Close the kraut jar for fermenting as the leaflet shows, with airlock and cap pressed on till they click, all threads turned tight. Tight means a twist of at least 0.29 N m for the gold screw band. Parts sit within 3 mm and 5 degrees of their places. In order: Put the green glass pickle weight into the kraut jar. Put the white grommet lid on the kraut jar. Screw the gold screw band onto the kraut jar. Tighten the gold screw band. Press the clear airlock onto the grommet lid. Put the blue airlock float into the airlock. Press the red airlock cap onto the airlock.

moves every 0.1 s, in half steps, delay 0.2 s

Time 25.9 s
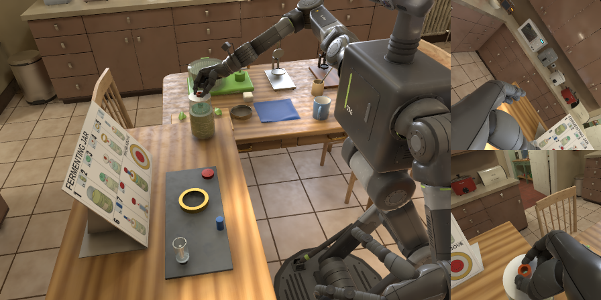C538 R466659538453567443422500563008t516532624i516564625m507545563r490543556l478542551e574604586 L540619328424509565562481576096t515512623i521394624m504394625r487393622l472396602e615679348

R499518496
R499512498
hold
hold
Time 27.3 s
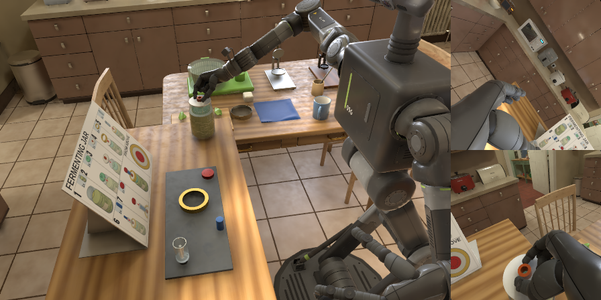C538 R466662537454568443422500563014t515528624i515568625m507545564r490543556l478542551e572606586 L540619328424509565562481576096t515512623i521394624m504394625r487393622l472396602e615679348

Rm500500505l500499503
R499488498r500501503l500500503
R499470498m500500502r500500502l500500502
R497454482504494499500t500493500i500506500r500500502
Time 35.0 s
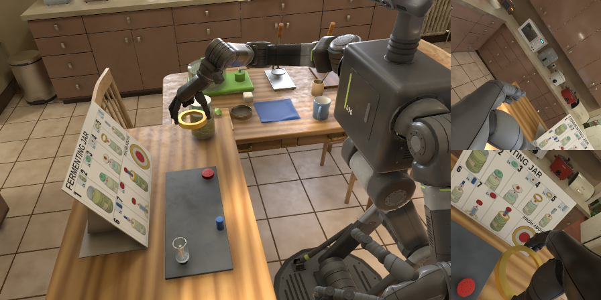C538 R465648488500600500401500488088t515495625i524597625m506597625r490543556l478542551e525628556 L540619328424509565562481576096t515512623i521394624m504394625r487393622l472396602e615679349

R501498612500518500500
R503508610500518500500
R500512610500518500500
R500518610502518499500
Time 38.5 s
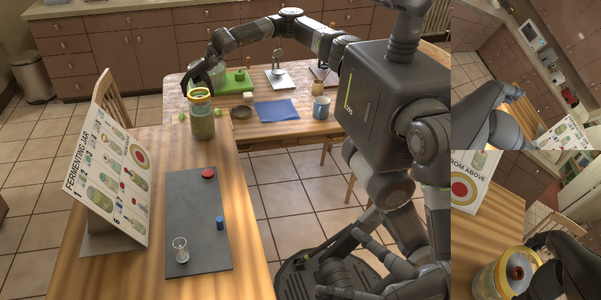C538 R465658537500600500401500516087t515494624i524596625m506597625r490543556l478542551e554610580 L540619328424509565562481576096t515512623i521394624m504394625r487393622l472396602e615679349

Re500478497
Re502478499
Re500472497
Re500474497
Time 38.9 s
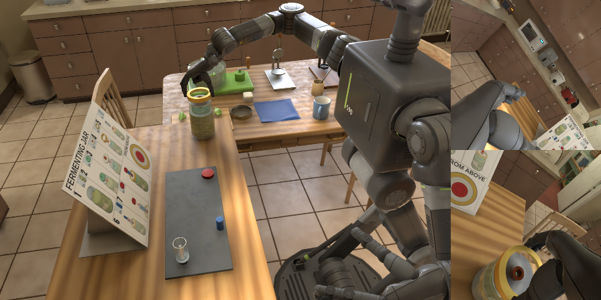C538 R465658538500600500401500516087t515494624i524596625m506596625r490543556l478542551e554605580 L540619328424509565562481576096t515512623i521394624m504394625r487393622l472396602e615679349

Re499470496
Re499472496
hold
hold
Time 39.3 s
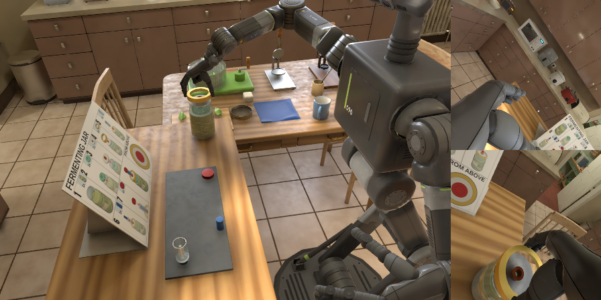C538 R465658537500600500401500516087t515494624i524596625m506596625r490543556l478542551e554600579 L540619328424509565562481576096t515512623i521394624m504394625r487393622l472396602e615679349

hold
R500504497504500502500
R500510497507500502500
R500518497
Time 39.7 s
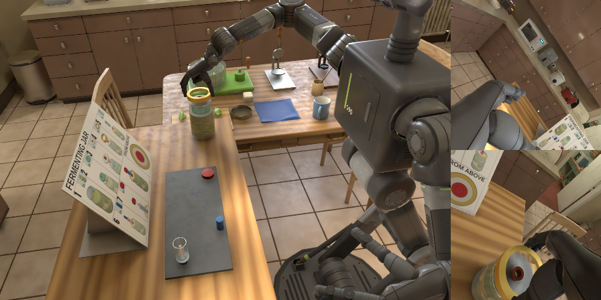C538 R465658537500600501401500516087t515494624i524596625m506596625r490543556l478542551e554599579 L540619328424509565562481576096t515512623i521394624m504394625r487393622l472396602e615679349

R499524498
R499522498e494514499
R500516500e498516501
hold
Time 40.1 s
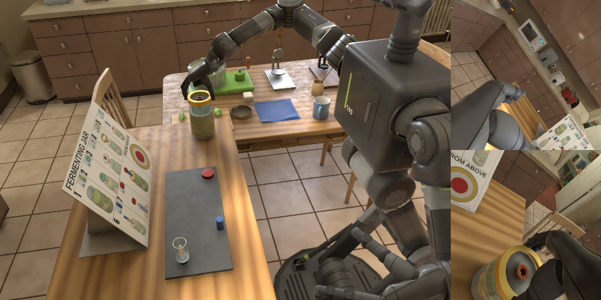C538 R466662537499600503401499516087t515494624i524596625m506596625r490543556l478542551e553600579 L540619328424509565562481576096t515512623i521394624m504394625r487393622l472396602e615679349

R500502500
hold
hold
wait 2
R500498500
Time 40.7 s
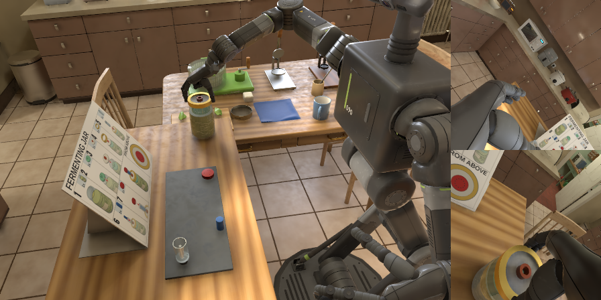C538 R466663537499600503401499516087t515494624i524596625m506597625r490543556l478542551e553601579 L540619328424509565562481576096t515512623i521394624m504394625r487393622l472396602e615679348

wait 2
R502500499
R502502499
R500504500e502510503
R500504500500502500500e497510500
R500504500502514499500e494506499
R500504500502528499500
R500504500500544500500e473504488
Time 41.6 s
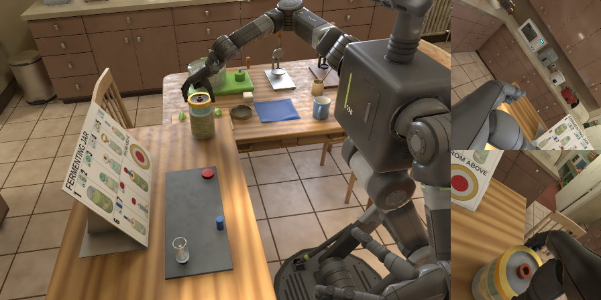C538 R466664537499600503401498516087t515494624i524596625m506597625r490543556l478542551e553603579 L540619328424509565562481576096t515512623i521394624m504394625r487393622l472396602e615679349

R500506500500560500500
R500506500499578498500
R500506500500592497500
R500506500500598497500
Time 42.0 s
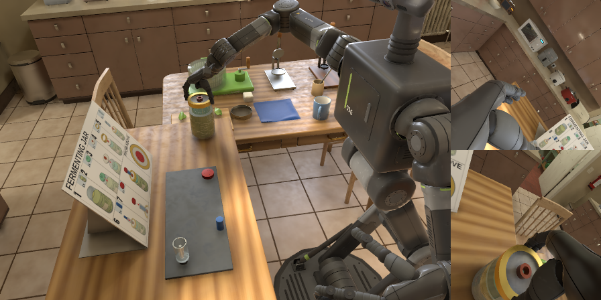C538 R466664537499600503413498549087t515494624i524596625m507597625r490543556l478542551e544602575 L540619328424509565562481576096t515512623i521394624m504394625r487393622l472396602e615679349

R502506499500600497500
R502506499500600497500e431488434
R502506499500600497500
R503506500500600497500
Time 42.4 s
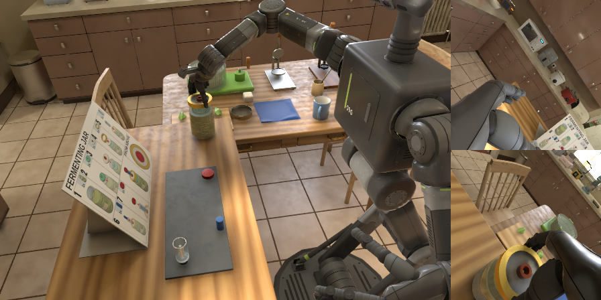C538 R466664538502600502463499593087t515495624i524597625m507597625r490543556l478542551e530599563 L540619328424509565562481576096t515512623i521394624m504394625r487393622l472396602e615679349

R502506499499598498500
R502506499499600498500e457502442
R502506499500600500500
R502504499500600500500
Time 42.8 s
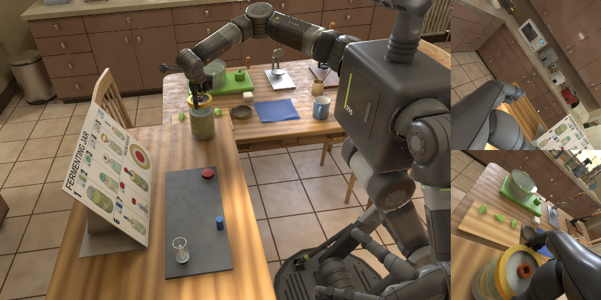C538 R466664538503600500532499595087t516495624i524597625m507597625r490543556l478542551e520599551 L540619328424509565562481576096t515512623i521394624m504394625r487393622l472396602e615679349

R502506499499600498500e473520460
R502506499499598498500t499518503i499487502m499489501e480506463
R502506499500598500500e483506470
R500504497498598501500
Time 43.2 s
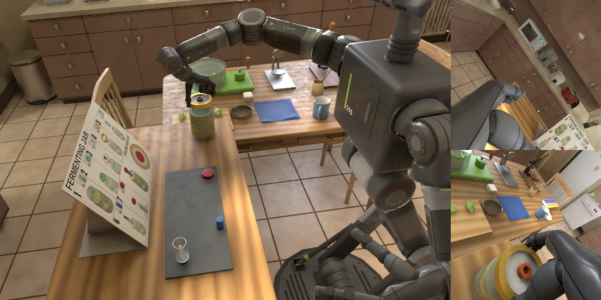C538 R466664538503600499581498559087t516494624i524597625m507597625r490543556l478542551e516601545 L540619328424509565562481576096t515512623i521394624m504394625r487393622l472396602e615679349

R500506497498600501500e501518504
R499506498498600501500
R499506498500600500500
R499506498500600500500
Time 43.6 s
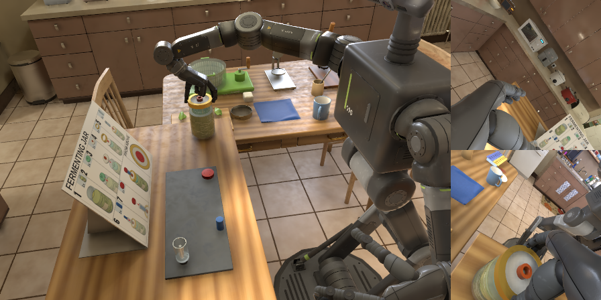C538 R466664538501600497599499485088t515493624i524596626m506596626r490543556l478542551e515604543 L540619328424509565562481576096t515512623i521394624m504394625r487393622l472396602e615679348

R499506498500602500500
R499506498498600501500
R497506500498600501500
R497506500498600501500
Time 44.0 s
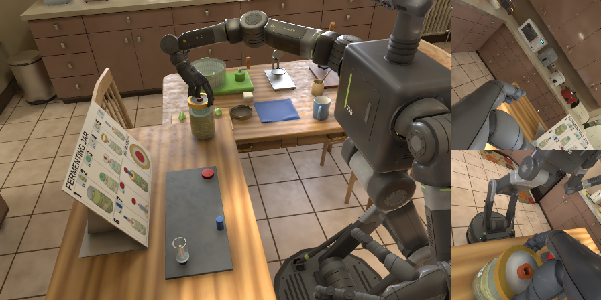C538 R466664537499600497566499425088t515493624i524596626m506596626r490543556l478542551e523604556 L540619328424509565562481576096t515512623i521394624m504394625r487393622l472396602e615679349

R497506500500598500500
R497506500500594500500
R497506500500586500500
R498506501498568501500
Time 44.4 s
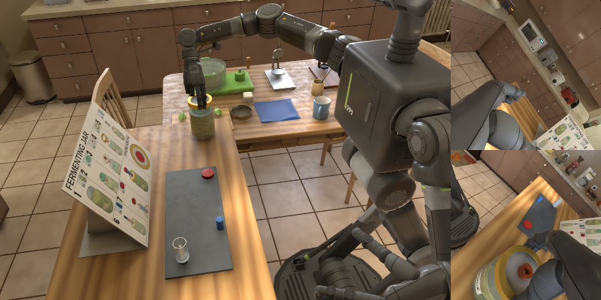C538 R466665537497600499504499400088t515493624i524596626m506596626r490543556l478542551e539604571 L540619328424509565562481576096t515512623i521394624m504394625r487393622l472396602e615679349

R498506501498550501500
R498506501500528500500
Rt502520503i498488501m500490500
hold
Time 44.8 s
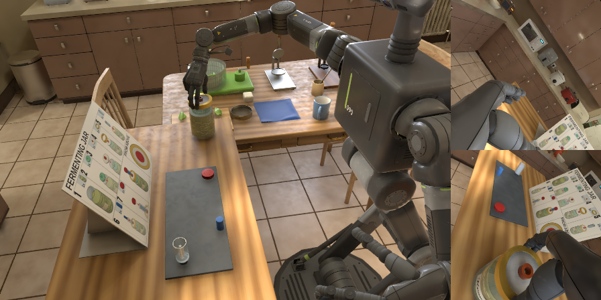C538 R466665537496600499462498408088t514493624i524596626m506596626r490543556l478542551e548605577 L540619328424509565562481576096t515512623i521394624m504394625r487393622l472396602e615679349

hold
Rt501510502i499494501m500495500
Rt499500500i501500500m500500501
Rt499499500i500501500m500501500
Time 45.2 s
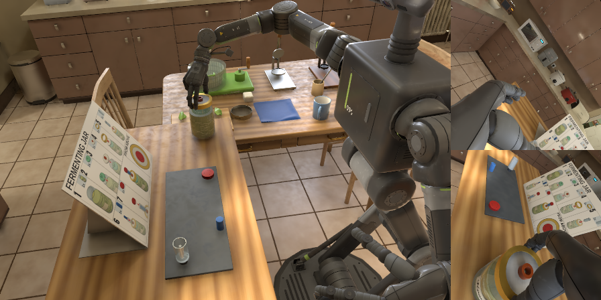C538 R466665537497600500460498408089t515493624i524596626m506596626r490543556l478542551e548605577 L540619328424509565562481576096t515512623i521394624m504394625r487393622l472396602e615679349

R498504501t500499500i500501500m500501500
Rt500499500i500502501m500502500
Rt500499500i500502501m500502500
Rt500498500i500506499m500507500r500498504l500498502
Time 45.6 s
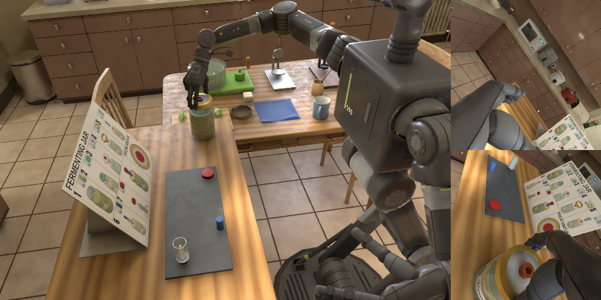C538 R466665537497600500460498408095t514490624i524600626m506599626r490543556l478542551e548605577 L540619328424509565562481576096t515512623i521394624m504394625r487393622l472396602e615679349

Ri499505498m500506499l500499503
Rt501499500i499505498r500498507l501498506
Ri500502499m500502499
Rl500500503
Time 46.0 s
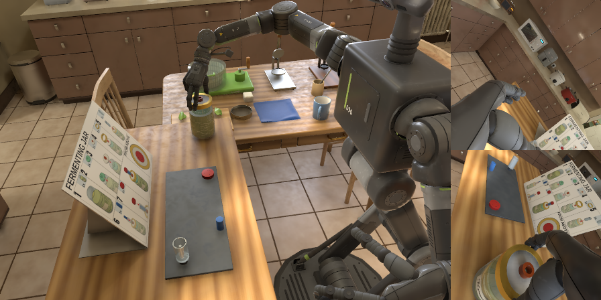C538 R466665537497600500460498409096t514488623i524606624m506605626r490541560l478540555e548605577 L540619328424509565562481576096t515512623i521394624m504394625r487393622l472396602e615679349

Rr500500502l500500502
R499492498r500500502
R497482500501500494500
R498472501500492493500r500500501l500500501
R500468500499478496500e476482485
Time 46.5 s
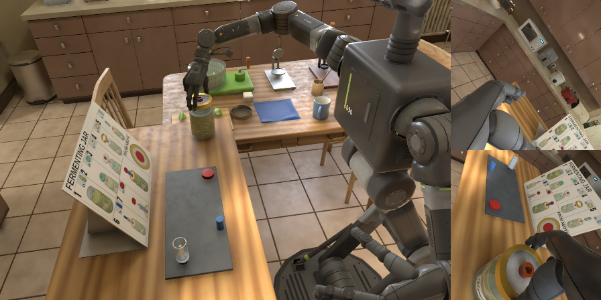C538 R466665537497600500460499408096t515488623i524606624m506606625r490540565l479539559e548604577 L540619328424509565562481576096t515512623i521394624m504394625r487393622l472396602e615679349

R500474500502458499500
R499486498502440499500
R499496498500422500500
R499500498500408500500
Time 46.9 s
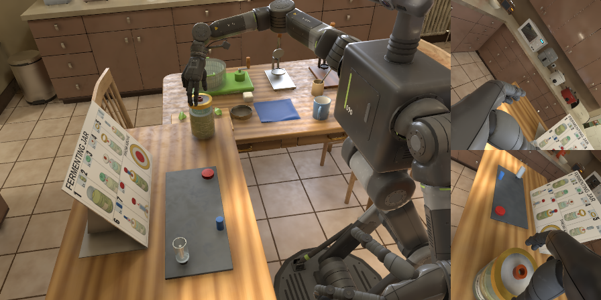C538 R466659538500600500479500402096t515488623i524606624m506606625r490540566l478539560e541601572 L540619328424509565562481576096t515512623i521394624m504394625r487393622l472396602e615679349

R499500498500400500500
R499500498502398499500
R499500498502398499500
R502498499500398500500
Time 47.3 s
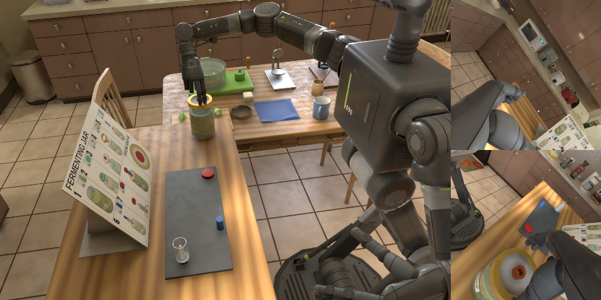C538 R466659538500600499543500410096t515488623i524606624m506606625r490540566l478539560e525602558 L540619328424509564562481576096t515512623i521394624m504394625r487393622l472396602e615679348

R502498499501396502500e456490431
R501500502503398500500e468472437
R501498502503398500500
R501498502502398499500
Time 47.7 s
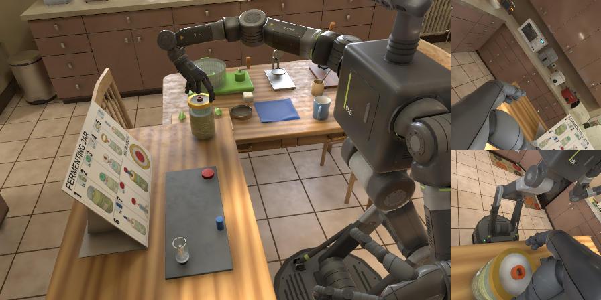C538 R466659537500600499592500461096t515488623i524606624m506606625r490540566l478539560e515601544 L540619328424509565562481576096t515512623i521394624m504394625r487393622l472396602e615679348

R501498502500396500500
R501498502500396500500e512462506
R501498502501398502500
R503498500500398500500
